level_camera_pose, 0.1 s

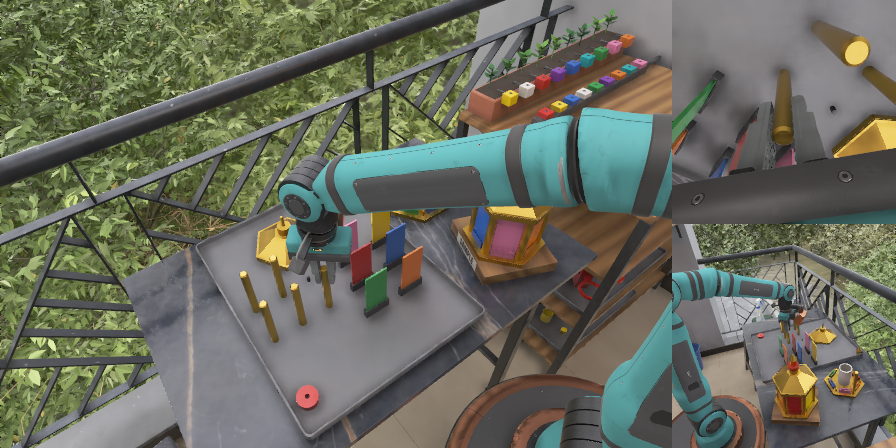R -70 651 508, 0 100 0, -99 0 12, 15. Camera 1479, -5 71 71, 100 8 0
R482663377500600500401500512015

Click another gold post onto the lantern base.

R483652378500600501401500512000
